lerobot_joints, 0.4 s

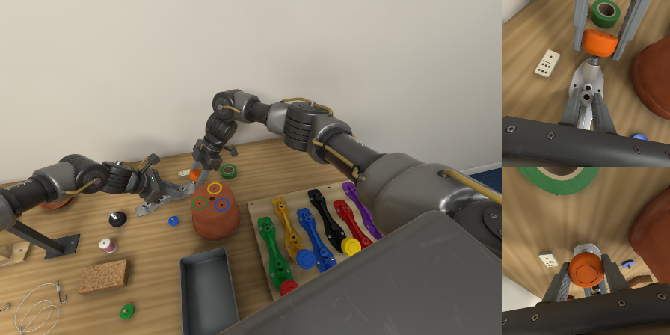R joints 71 15 -76 52 -69 11 27, 623 -66 33, -6 57 -82, -100 -10 0, 47. L joints 78 16 -109 68 -30 17 -116, 615 10 8, 6 -64 -77, -100 -10 0, 19. Torso joints 746. Base. Camera 121 -34 624, 59 -29 -76, -44 -90 0
{"right_j1.pos": 71.0, "right_j2.pos": 14.8, "right_j3.pos": -75.7, "right_j4.pos": 51.8, "right_j5.pos": -69.4, "right_j6.pos": 11.1, "right_j7.pos": 27.2, "right_grip.pos": 43, "left_j1.pos": 77.9, "left_j2.pos": 15.8, "left_j3.pos": -108.6, "left_j4.pos": 68.2, "left_j5.pos": -30.4, "left_j6.pos": 16.8, "left_j7.pos": -116.3, "left_grip.pos": 18, "t1.pos": 746.4, "forward.pos": 0.0, "left.pos": 0.0, "turn_left.pos": 0.0}

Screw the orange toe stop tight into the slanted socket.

{"right_j1.pos": 69.3, "right_j2.pos": 13.6, "right_j3.pos": -69.8, "right_j4.pos": 49.4, "right_j5.pos": -73.0, "right_j6.pos": 7.1, "right_j7.pos": 79.4, "right_grip.pos": 39, "left_j1.pos": 77.9, "left_j2.pos": 15.7, "left_j3.pos": -108.7, "left_j4.pos": 68.0, "left_j5.pos": -30.4, "left_j6.pos": 17.0, "left_j7.pos": -116.5, "left_grip.pos": 8, "t1.pos": 746.8, "forward.pos": 0.0, "left.pos": 0.0, "turn_left.pos": 0.0}
